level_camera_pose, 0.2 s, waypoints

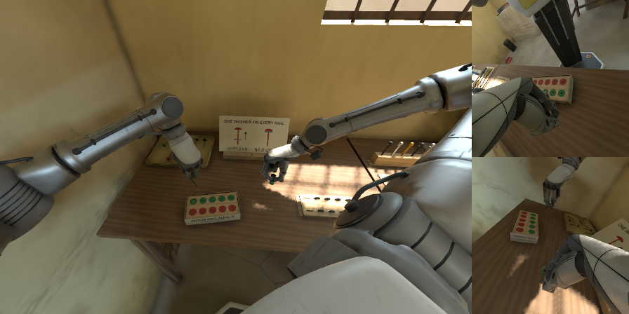R 132 501 410, -6 97 -25, -95 2 31, 0, tips 19 44 122, 20 56 123, 7 48 70, -11 46 62. L -165 456 402, -15 97 20, -71 -25 66, 2, tips 17 -38 134, 26 -55 135, 6 -56 135, -12 -47 60. Base. Head -34 43. Camera 1386, 0 68 73, 100 0 0
R533625353494597475405502531000t500500500i500500500m500500500r500500500 L459614351485597520429475566002t500500500i500500500m500500500r500500500 B500500500 E500500

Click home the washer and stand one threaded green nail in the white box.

R525628358490597478410501544000t500505498i500498499 L459613348482595526440468573000t499479492i497511495m500509495 E502500
